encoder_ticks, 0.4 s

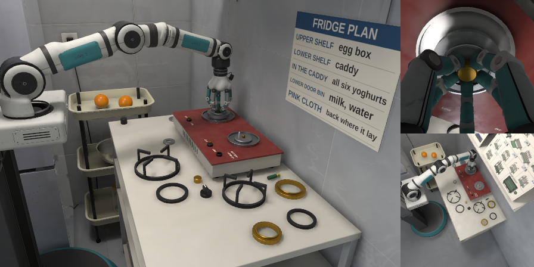R joints -12 67 39 0 74 120, 784 160 114, 0 0 -100, -31 -95 1, 22, tips 0 -19 147, 18 -6 146, 11 15 146, -11 15 147, -18 -7 146. Torso joints 697. Base. Camera 242 -1101 626, 31 85 -42, 94 -33 2
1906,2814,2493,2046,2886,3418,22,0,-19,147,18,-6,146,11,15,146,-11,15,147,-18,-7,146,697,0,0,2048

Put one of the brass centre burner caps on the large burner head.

1906,2813,2493,2045,2887,3418,26,0,-21,147,19,-6,146,12,17,146,-12,16,147,-19,-7,146,697,0,0,2048
